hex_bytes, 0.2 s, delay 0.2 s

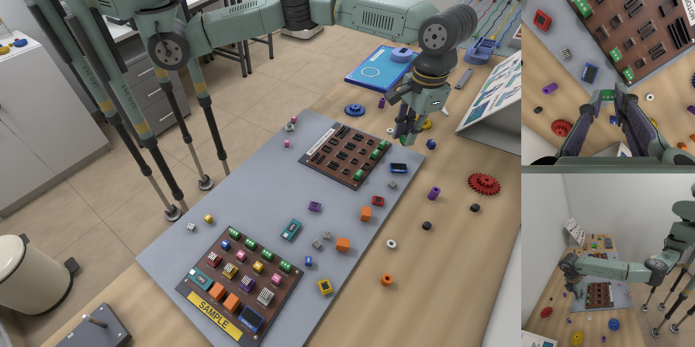R 307 483 516, 0 100 0, -21 0 98, 21. Base. Camera 570, -8 75 66, 99 10 0

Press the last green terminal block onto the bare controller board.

8BB7D08027EA8089C3E83800800800
